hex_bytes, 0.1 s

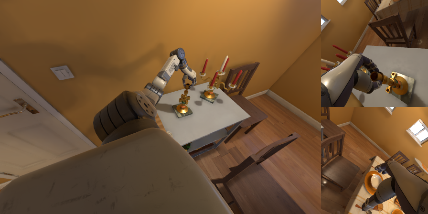R 558 279 -259, 0 100 0, 92 0 40, 96, tips 15 -12 123, 21 106 124, 4 106 125, -13 107 122, -28 104 102. L 196 529 648, -1 100 1, -95 -1 31, 23, tips 16 -27 125, 24 -64 125, 6 -65 125, -10 -42 58, -22 -41 53. Base. Head 66 50. Camera 1601, 0 77 64, 100 0 0

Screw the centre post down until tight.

8008008008008008000008008008008008008008008008008008008008008008007FC8098027FB7FF999EBA800800800800800800800800800800800800800800800800800800800800
